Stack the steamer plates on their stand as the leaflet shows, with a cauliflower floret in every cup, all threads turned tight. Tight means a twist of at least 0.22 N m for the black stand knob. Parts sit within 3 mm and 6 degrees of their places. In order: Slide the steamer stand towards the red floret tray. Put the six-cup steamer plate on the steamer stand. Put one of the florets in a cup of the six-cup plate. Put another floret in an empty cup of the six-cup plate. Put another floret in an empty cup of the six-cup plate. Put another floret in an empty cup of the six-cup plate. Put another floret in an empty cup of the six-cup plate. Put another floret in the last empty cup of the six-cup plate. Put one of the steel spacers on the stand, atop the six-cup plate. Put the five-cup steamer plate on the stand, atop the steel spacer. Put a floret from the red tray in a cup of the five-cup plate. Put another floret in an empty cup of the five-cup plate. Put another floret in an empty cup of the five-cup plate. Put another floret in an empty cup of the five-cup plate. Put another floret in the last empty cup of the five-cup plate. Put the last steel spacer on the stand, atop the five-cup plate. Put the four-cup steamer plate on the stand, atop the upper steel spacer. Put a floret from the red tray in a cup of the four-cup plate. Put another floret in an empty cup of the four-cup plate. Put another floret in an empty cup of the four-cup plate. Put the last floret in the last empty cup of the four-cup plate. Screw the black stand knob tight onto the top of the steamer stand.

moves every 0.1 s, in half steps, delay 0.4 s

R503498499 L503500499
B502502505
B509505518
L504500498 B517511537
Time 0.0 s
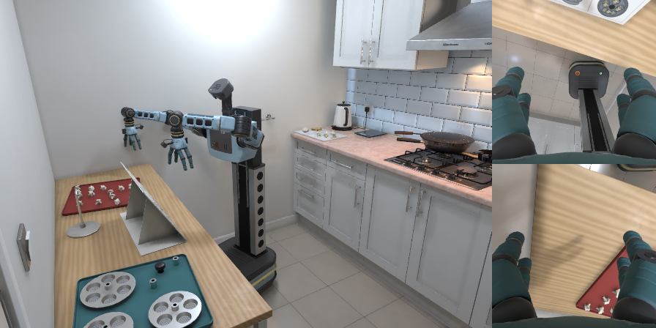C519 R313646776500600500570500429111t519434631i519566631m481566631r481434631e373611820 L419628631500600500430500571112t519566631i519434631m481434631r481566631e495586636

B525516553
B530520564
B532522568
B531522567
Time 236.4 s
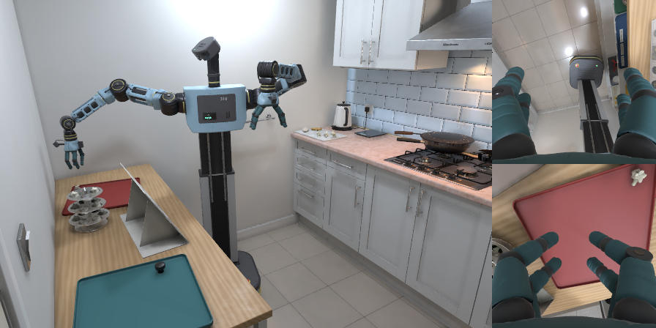C519 R278636659500600500494500600034t518475631i519525631m481525631r481476631e338546694 L523574589500600500402500480112t519566631i519434631m481434631r481566631e559532656

B442481500
B448483500
B458486500
B471491500
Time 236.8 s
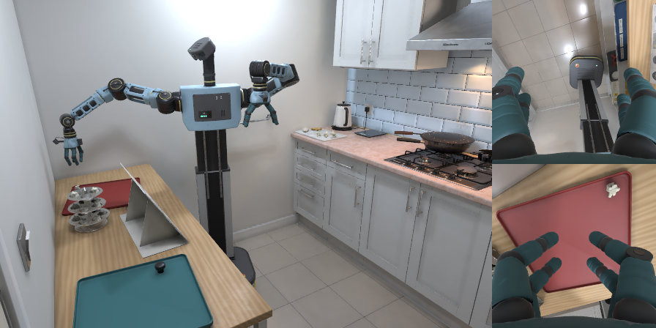C519 R269636676500600500494500600034t518475631i519525631m481525631r481476631e329547710 L513573606500600500402500480112t519566631i519434631m481434631r481566631e550531672

B485496500
hold
hold
hold
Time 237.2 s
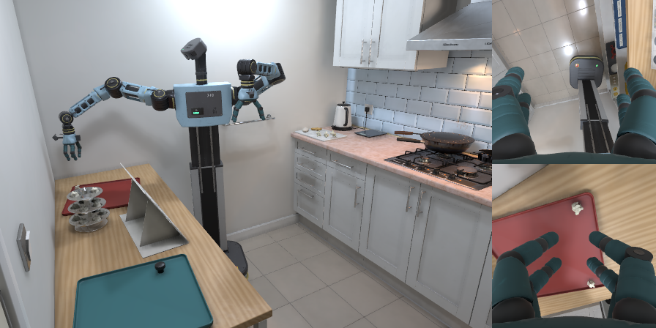C519 R257636696500600500494500600034t518475631i519525631m481525631r481476631e318546729 L502573626500600500402500480112t519566631i519434631m481434631r481566631e539532691

hold
hold
hold
hold
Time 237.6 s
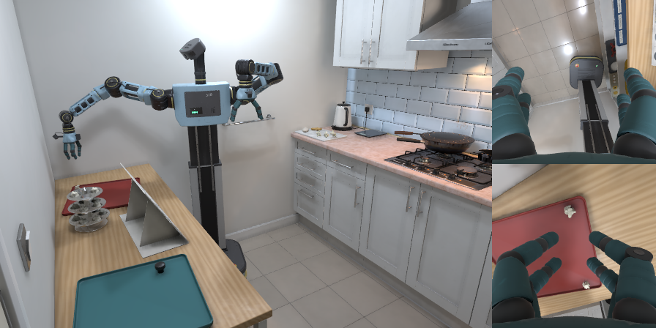C519 R256636699500600500494500600034t518475631i519525631m481525631r481476631e316546733 L501574629500600500402500480112t519566631i519434631m481434631r481566631e537532695

hold
hold
hold
R501498503
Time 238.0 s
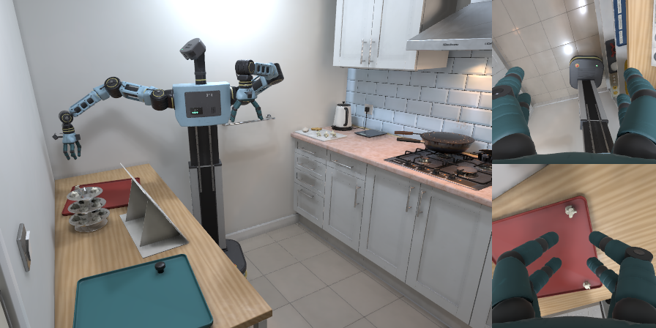C519 R256636699500600500494500600034t518475631i519525631m481525631r481476631e316547732 L500573629500600500402500480112t519566631i519434631m481434631r481566631e537532695

hold
hold
R503502502 L502502504
R503512502e498516499 L503514502e498514499
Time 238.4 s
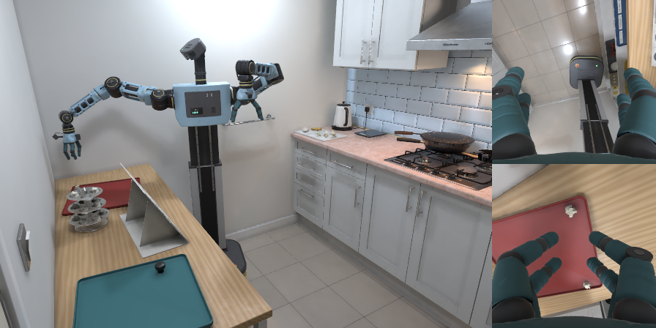C519 R256636699500600500494500600034t518475631i519525631m481525631r481476631e316546732 L501574628500600500402500480112t519566631i519434631m481434631r481566631e537532695

R503530502e498534499 L503532502e498532499
R501548503e499550497 L503550502e498550499
R501558503e499560497 L501558503e498558499
R501558503e498560499 L501558503e498560499
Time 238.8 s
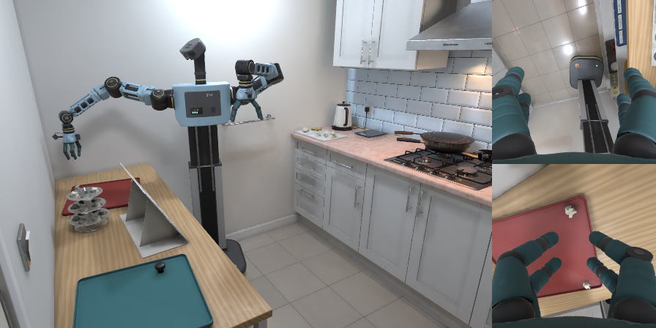C519 R256636699500600500494500600034t518475631i519525631m481525631r481476631e316546732 L500574628500600500402500480112t519566631i519434631m481434631r481566631e537532695

R502544501e500550500 L501546503e498550499
R503526502
hold
R502502504
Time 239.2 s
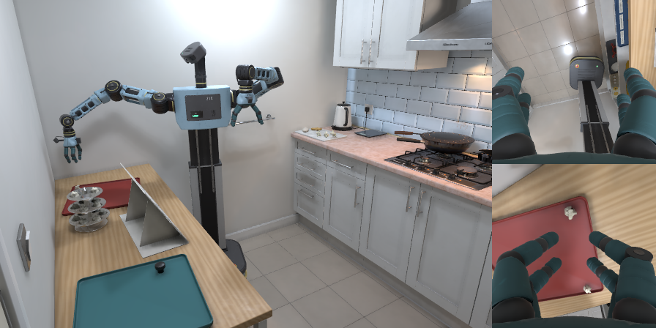C519 R256642699500600500494500600034t518475631i519525631m481525631r481476631e316553732 L501580628500600500402500480112t519566631i519434631m481434631r481566631e537538695

hold
hold
hold
R502520501500482500500
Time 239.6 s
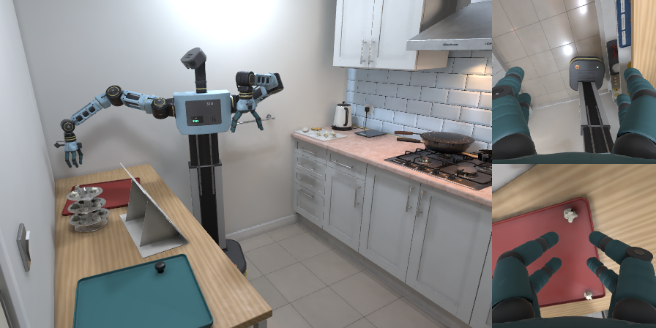C519 R256648699500600500494500600034t518475631i519525631m481525631r481476631e316558732 L501586628500600500402500480112t519566631i519434631m481434631r481566631e537544694

R503544502500462500500
R505580503500434500500
R504602505500416500500
R502600504499414502500
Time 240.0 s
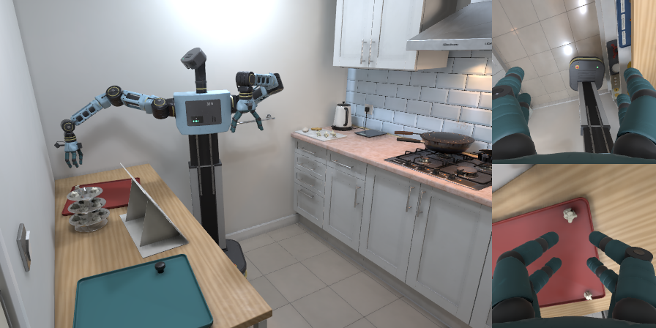C519 R256648699500600500494500600034t518475631i519525631m481525631r481476631e316559732 L500586628500600500402500480112t519566631i519434631m481434631r481566631e537544694

R503584502499428502500
R503552502501452503500
hold
hold
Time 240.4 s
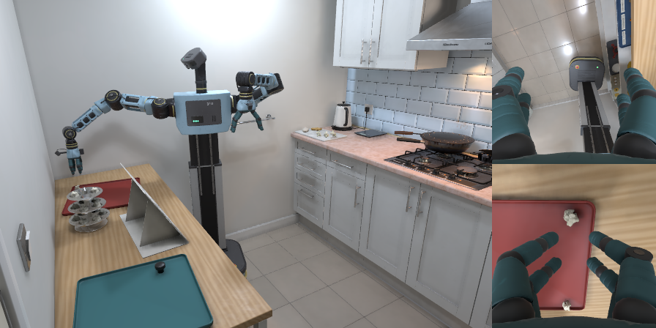C519 R257660699500600500461500592034t518475631i519525631m481525631r481476631e315564731 L501586628500600500402500480112t519566631i519434631m481434631r481566631e537544694

hold
hold
hold
hold
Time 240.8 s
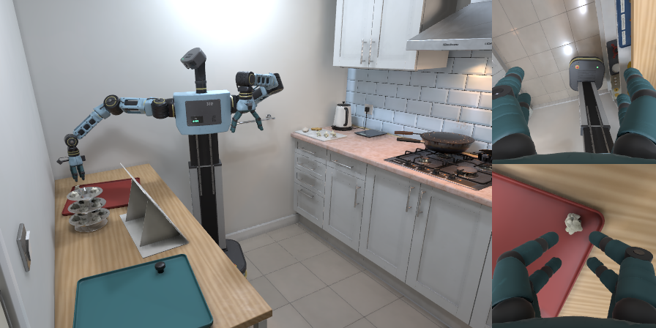C519 R257669699499600500439500579034t518475631i519525631m481525631r481476631e314571728 L500586628500600500402500480112t519566631i519434631m481434631r481566631e537544694

Re502518518
Re503530528
Re506544538 Le498500499
Re509548537
Re508556534
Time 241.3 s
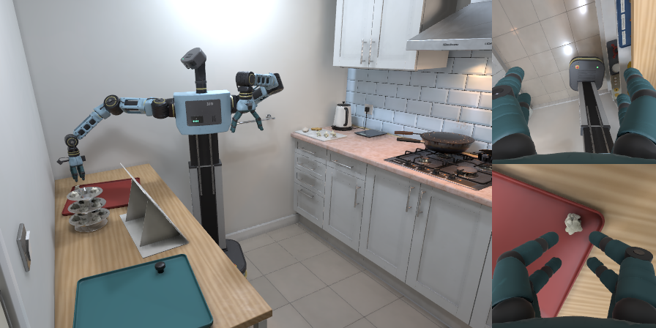C519 R257669699499600500438499579034t518475631i519525631m481525631r481476631e313571728 L500586628500600500402500480112t519566631i519434631m481434631r481566631e537544694

Re510560531
Re510554524
hold
hold
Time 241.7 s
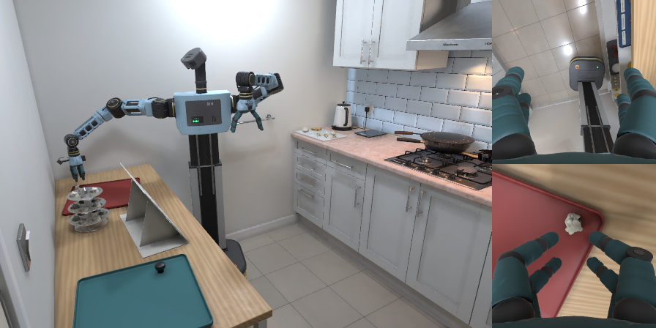C519 R257669699499600500438499579034t518475631i519525631m481525631r481476631e314576733 L501586628500600500402500480112t519566631i519434631m481434631r481566631e537544694

hold
hold
hold
R501522503498496499500
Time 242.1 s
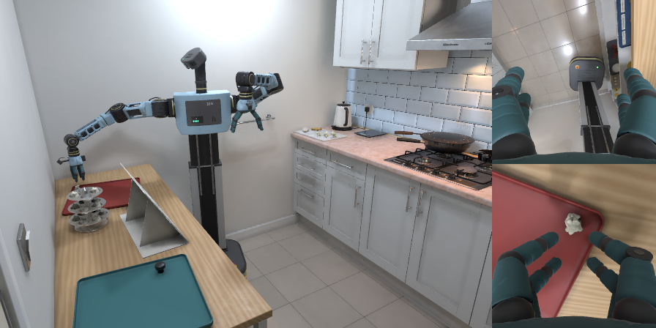C519 R257669699499600500438499579034t518475631i519525631m481525631r481476631e316584738 L500586628500600500402500480112t519566631i519434631m481434631r481566631e537544694

R501544503499492497500
R500562500498490499500
R498564499t500505500i500494500m500495500r500505500
R500546500t500502500i500498500m500499500r500501500
R502526501t500504499i500493498m500493498r500507498
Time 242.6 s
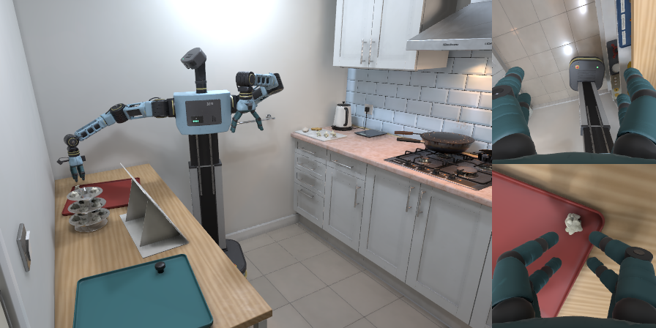C519 R257669699499600500438500579034t518475631i519525631m481525631r481476631e316585738 L501586628500600500402500480112t519566631i519434631m481434631r481566631e537544694

Rt500504500i500495500m500496500r500504500
hold
R501498503500500500500t500503501i500497501m500498501r500502501
R501498503t500499501i500501501m500497501r500503501
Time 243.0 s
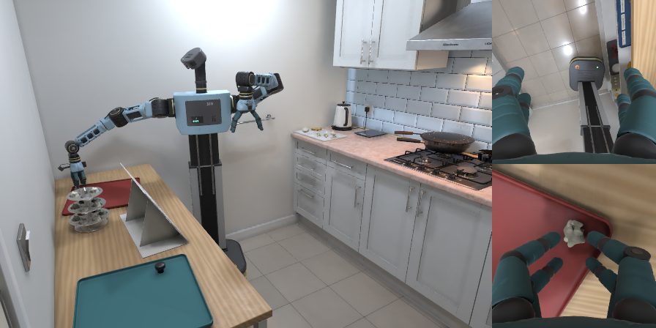C519 R256679699500600500435501576028t518478631i519522631m481522631r481478631e316590733 L500586628500600500402500480112t519566631i519434631m481434631r481566631e537544694

Rt500498500i500501500m500496500r500504500
Rt500502499i500498499m500499500r500501500
Rt500506498i500492497m500495498r500505498
R502494501t500509498i500488496m500492497r500508497
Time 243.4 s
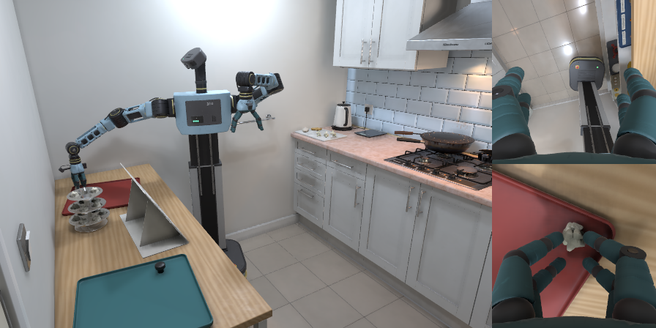C519 R256680699500600500435500576021t518481631i519518631m481519631r481482631e316590733 L501586628500600500402500480112t519566631i519434631m481434631r481566631e537544694

R503476502e503494514
R503452499500504500500
R507430493500528500500
R512416482500554500500
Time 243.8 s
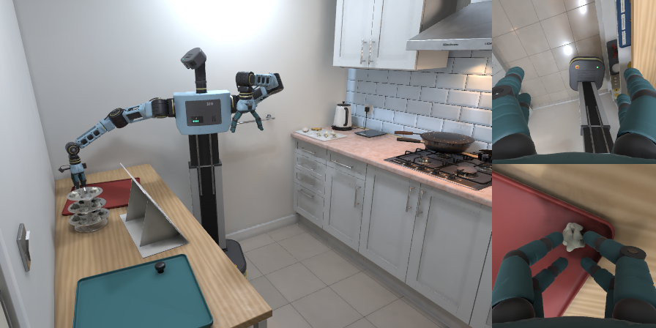C519 R256681699500600500435500576021t518481631i519518631m481516631r481485631e316590732 L500586628500600500402500480112t519566631i519434631m481434631r481566631e537544694

R519416472500582500500
R522422467500598500500e497464512
R523430462501606498500e502468508
R524438461501610498500e499478502
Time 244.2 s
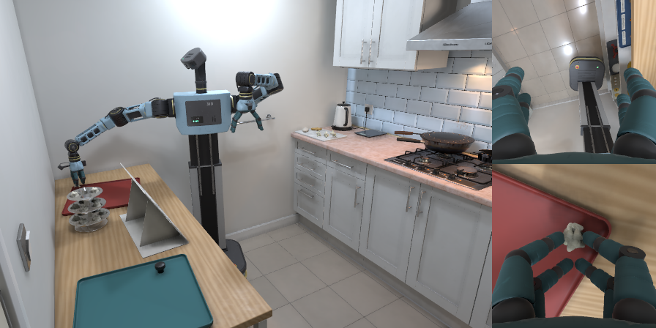C519 R256675699500600500437500578018t518482631i519517631m481509628r481492628e316588735 L500586628500600500402500480112t519566631i519434631m481434631r481566631e537544694

R524442461499610497500
R524446461498612499500
R524446461500610500500
R524446461500612500500e497480493
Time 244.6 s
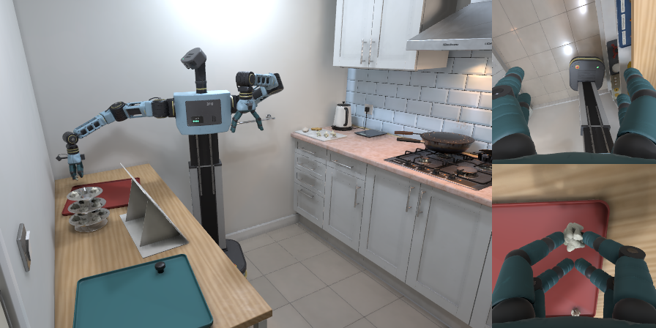C519 R259663694500600500478500598018t518482631i519517631m481508628r481492628e316581738 L501586628500600500402500480112t519566631i519434631m481434631r481566631e537544694

R524446461501612498500e495486489
R524446461501612498500e497490491
R522446460500610500500
R522446460500610500500
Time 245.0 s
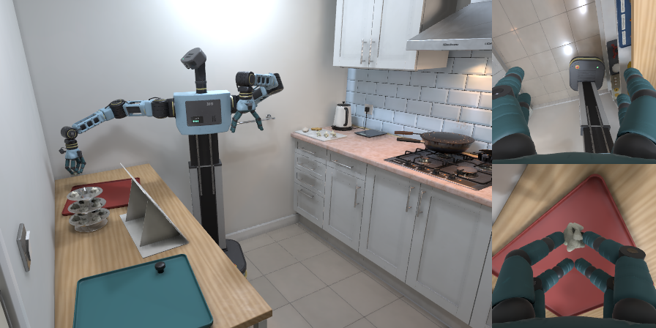C519 R262654687500600500537500593018t518482631i519517631m481508628r481492628e316577738 L500586628500600500402500480112t519566631i519434631m481434631r481566631e537544694

R524448461500610500500
R524448461498612499500
R523446462498612499500e495488482
R523446462498612499500e495494482
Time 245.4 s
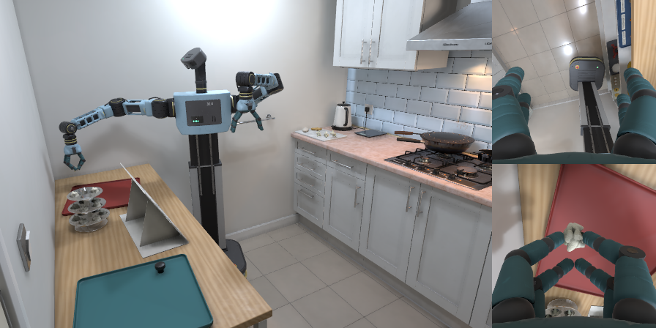C519 R265647682500600500578500562018t518482631i519517631m481508628r481492628e315575737 L501586628500600500402500480112t519566631i519434631m481434631r481566631e537544694

R523446462501612498500e496498481
R524448461501612498500
R524448461501612498500
R523448462500608500500
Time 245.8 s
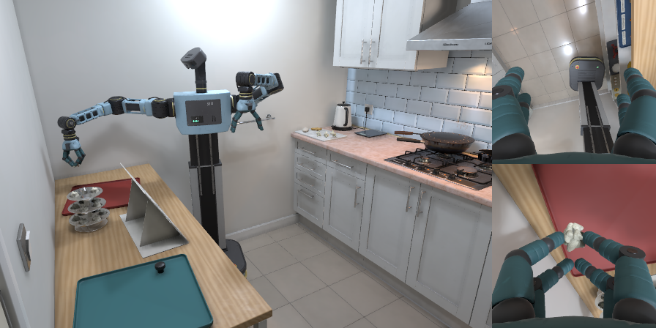C519 R269638674500600500600500500018t518482631i519517631m481508628r481492628e315572735 L501586628500600500402500480112t519566631i519434631m481434631r481566631e537544694

R521452466500598500500
R518458473500584500500
R512472482498556499500
R508484491498532499500
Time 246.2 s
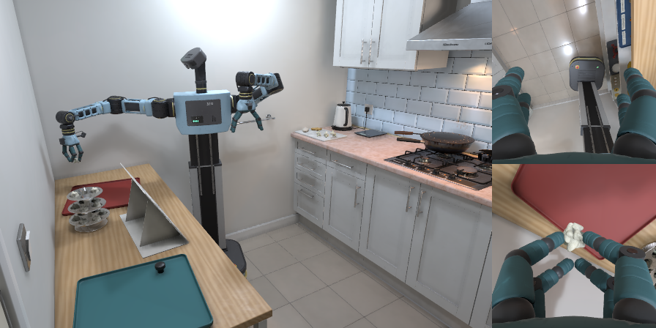C519 R272630668500600500582500443018t518482631i519517631m481508628r481492628e314571732 L500586628500600500402500480112t519566631i519434631m481434631r481566631e537544694

hold
hold
R503498502500500500500
hold
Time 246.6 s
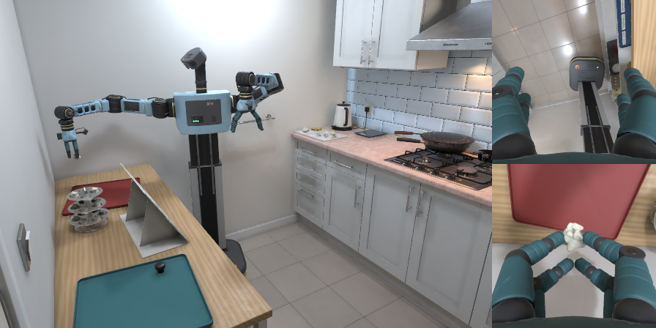C519 R275623663500600500547500412018t518482631i519517631m481508628r481492628e314569729 L501586628500600500402500480112t519566631i519434631m481434631r481566631e537544695

hold
R501498503 B505502500
B514504500
B524507499
R506498494 B534510499
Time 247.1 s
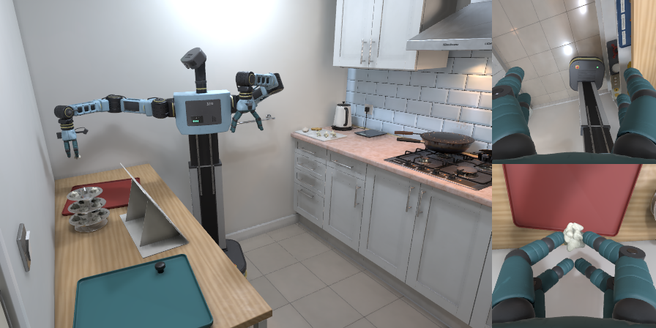C519 R275623662500600500542500409018t518482631i519517631m481508628r481492628e314569729 L500586628500600500402500480112t519566631i519434631m481434631r481566631e537544695

B542514499
B549516499
B554517499
B558518499
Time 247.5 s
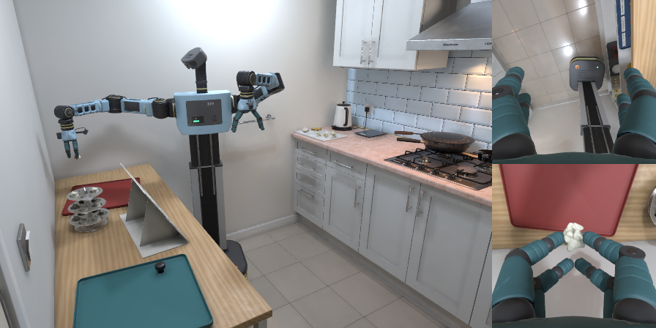C519 R277623659501600499542499409018t518482631i519517631m481508628r481492628e316569724 L502585625500600500402500480112t519566631i519434631m481434631r481566631e539544690

B559519499
B558518499
B555517499
B551516499
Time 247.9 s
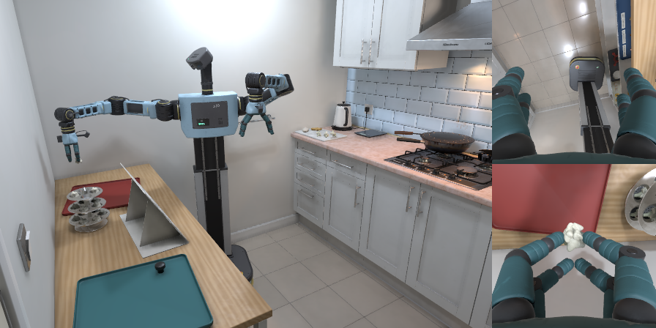C519 R287623641500600500542500409018t518482631i519517631m481508628r481492628e326569707 L512586606500600500402500481112t519566631i519434631m481434631r481566631e549544672

B545514499
B537512499
B528509499
B518506499
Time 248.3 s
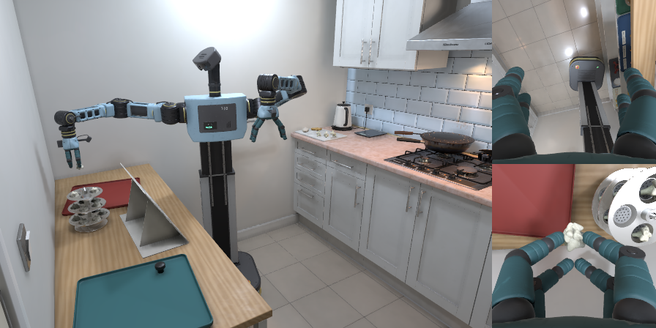C519 R299623619500600500542500409018t518482631i519517631m481508628r481492628e337569686 L524586584500600500402500481112t519566631i519434631m481434631r481566631e561544650

hold
hold
hold
hold
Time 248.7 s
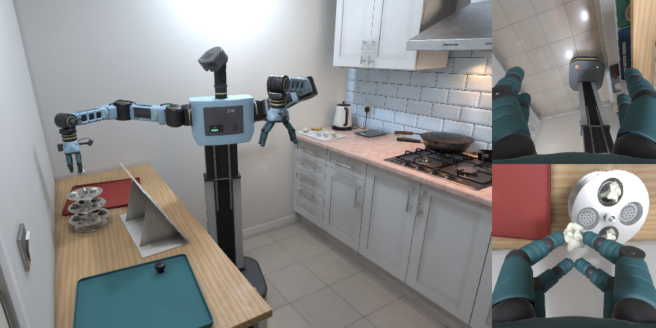C519 R306623606500600500542500409018t518482631i519517631m481508628r481492628e346569672 L531586570500600500402500481112t519566631i519434631m481434631r481566631e569544636

hold
hold
hold
hold
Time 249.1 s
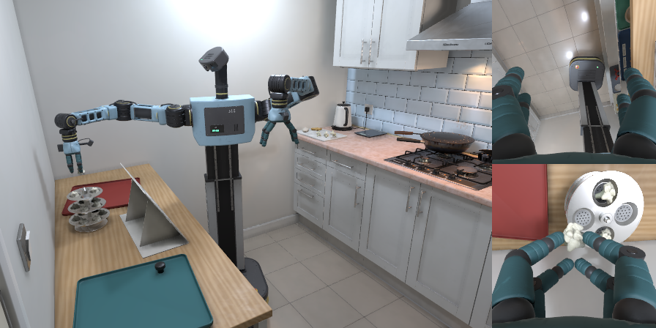C519 R307623605501600500541500409018t518482631i519517631m481508628r481492628e346569670 L532585568500600500402500481112t519566631i519434631m481434631r481566631e570544634

hold
hold
hold
hold
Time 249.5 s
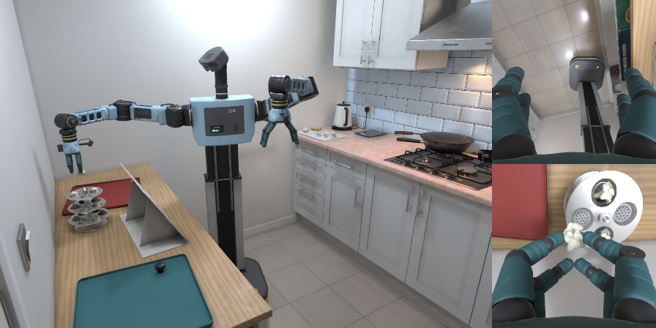C519 R308623603500600500542500409018t518482631i519517631m481508628r481492628e346569670 L532586567500600501402500481112t519566631i519434631m481434631r481566631e569544633

R504508498500516500500
R505518496500532500500
R507532493500554500500
R508542491500566500500
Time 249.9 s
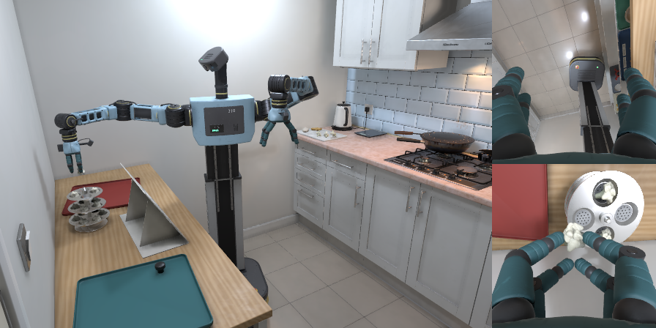C519 R307623604500600500541500409018t518482631i519517631m481508628r481492628e346569670 L532586568500600500402500481112t519566631i519434631m481434631r481566631e569544633

R510542492500566500500
R509536494500556500500
R507522497500538500500
hold
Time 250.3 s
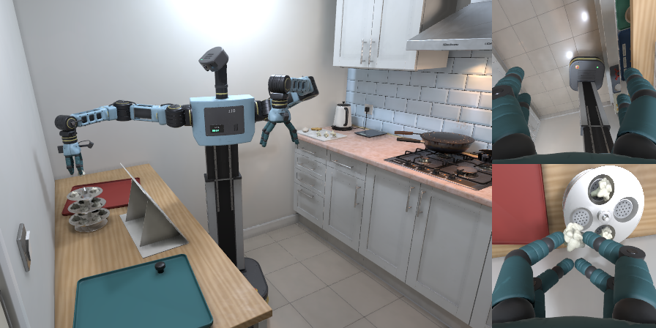C519 R308625603500600500529500404018t518482631i519517631m481508628r481492628e346569669 L532586568500600500402500481112t519566631i519434631m481434631r481566631e569544633

hold
hold
hold
hold
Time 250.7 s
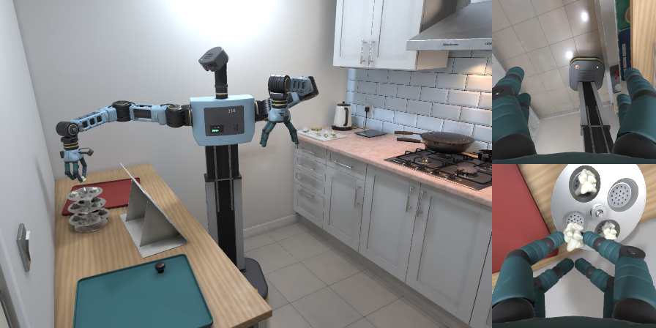C519 R309631602501600500498500400018t518482631i519517631m481508628r481492628e346569668 L532586567500600500402500481112t519566631i519434631m481434631r481566631e569544633

R502520501499498502500e498512496
R503544499
R503562499
R502562501t500505498i500493498
R502544501t500502499i500498499
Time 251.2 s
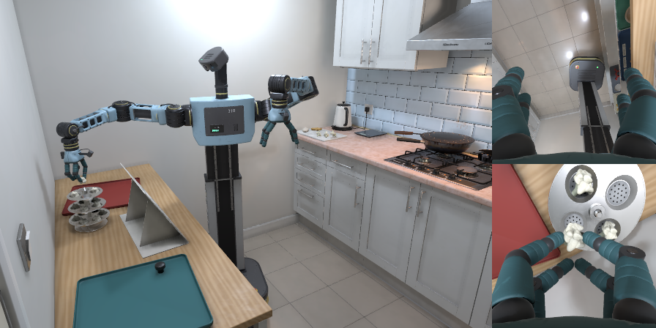C519 R309632601501600500494500400018t518482631i519517631m481508628r481492628e346569668 L532586568500600500402500481112t519566631i519434631m481434631r481566631e569544633

R503524502t500499500i500501500m500501500r500499500
Rt500497500i500503500m500503500r500497500
Rt500495500i500504500m500506500r500494500
Rt500494500i500505500m500511502r500489502
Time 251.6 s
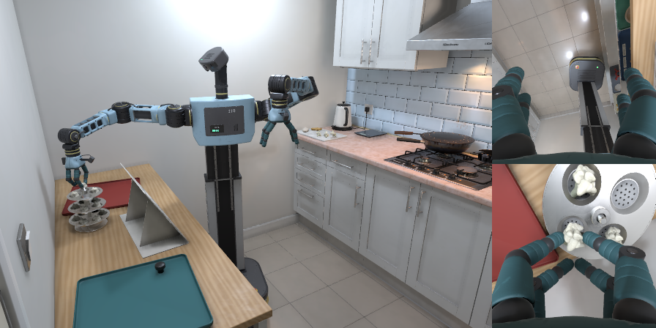C519 R309640601500600500495500400019t518482631i519517631m481508628r481492628e346571667 L532586568500600500402500481112t519566631i519434631m481434631r481566631e569544633

Rt500497500i500503500m500511502r500489502
Rm500509502r500491502
R501496503
R501478503m500503501r500497501
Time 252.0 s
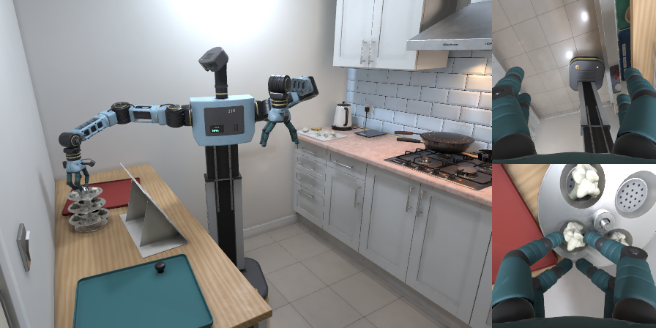C519 R309643601500600500495500400024t518479631i519520631m481511628r481490628e346571667 L532586568500600500402500481112t519566631i519434631m481434631r481566631e569544634

R501456503m500502501r500498501
R502440504
R503438502
R503454502
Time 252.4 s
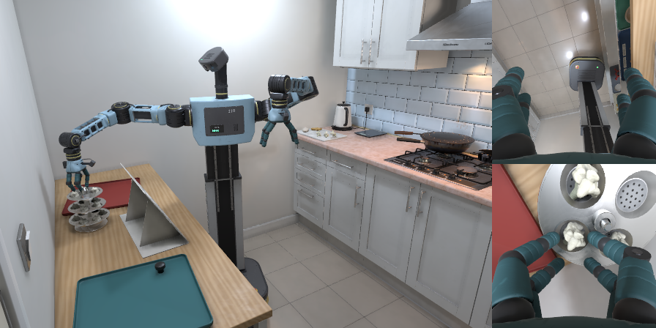C519 R309643601500600500495500400031t518476631i519523631m481521630r481479630e346571667 L532586568500600500402500481112t519566631i519434631m481434631r481566631e569544633

hold
R501488503
hold
hold
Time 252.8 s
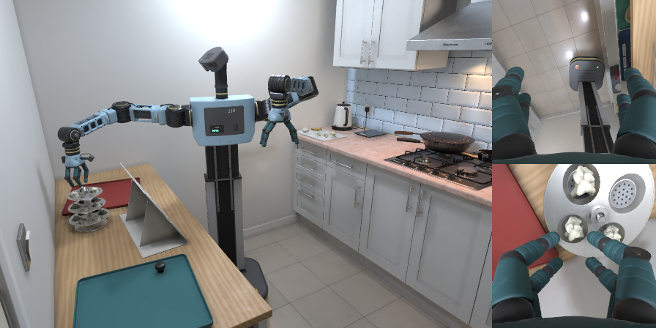C519 R309636601500600500495500400031t518476631i519523631m481523631r481477631e346570668 L532586568500600500402500481112t519566631i519434631m481434631r481566631e569544634

hold
L502498504
R503488502e500496500 L502488504e498488499
R503472502e500478500 L502472504e498472499
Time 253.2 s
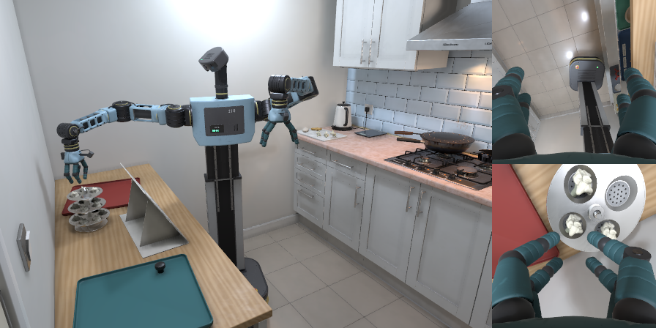C519 R309633601500600500495500400031t518476631i519523631m481523631r481477631e346569668 L532586567500600500402500481112t519566631i519434631m481434631r481566631e569544633

R502452504e500462500 L502452504e498456499
R502440504e500448500 L502442504e497446498
R502436504e499444497 L502440504e497444498
R501446503e499446497 L502448504e499446497
R501464503e499462497 L502466501e499462497
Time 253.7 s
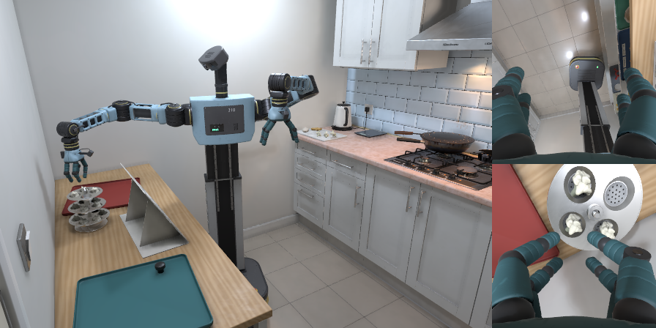C519 R309630601500600500495500400031t518476631i519523631m481523631r481477631e346569668 L532584568500600500402500481112t519566631i519434631m481434631r481566631e569543634

hold
hold
hold
L502498504
